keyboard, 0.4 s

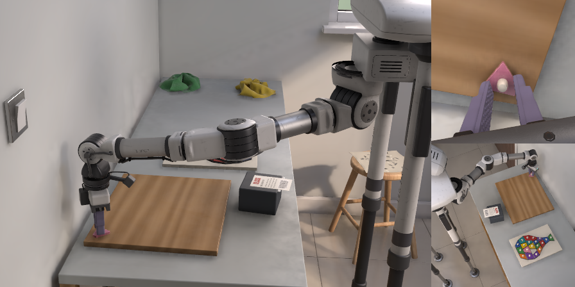R -294 813 1387, 0 100 0, 32 0 -95, 26. Base. Camera 851, 1 38 92, 100 -2 0

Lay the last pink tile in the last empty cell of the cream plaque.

> f1 w1 x20
